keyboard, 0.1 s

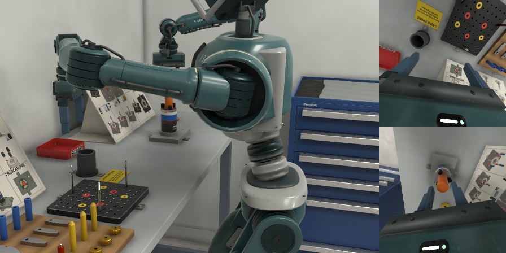R -74 377 1795, 0 100 0, -99 0 -14, 43. L -317 383 1343, 0 100 0, -10 0 -99, 110. Base. Camera 570, 0 28 96, 100 -1 0

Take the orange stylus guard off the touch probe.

R> f10
